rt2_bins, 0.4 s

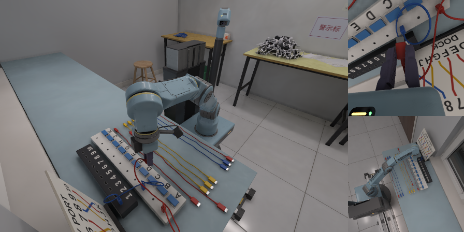R 220 -614 156, 11 -10 -99, 96 -24 13, 15. Base. Camera 478 -782 555, -55 58 -60, 72 70 2

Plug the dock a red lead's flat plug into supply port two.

0 106 73 128 78 150 145 255 128 128 128
